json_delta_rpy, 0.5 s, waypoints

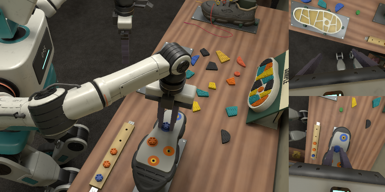R 551 -237 196, 0 0 -100, 95 -31 0, 24. L 418 137 186, 0 0 -100, 0 -100 0, 128. Base. Camera 463 -767 897, 2 68 -74, 100 -1 2

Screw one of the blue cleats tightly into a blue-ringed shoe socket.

{"right": {"position": {"x": 0.4, "y": 0.9, "z": -1.0}, "rotation": {"roll": 0.0, "pitch": 0.0, "yaw": -21.7}, "grip": 0.30}, "left": {"position": {"x": 0.4, "y": 0.1, "z": -0.1}}, "base": {"forward": 0.1, "left": 0.2, "turn_left": 0.0}}
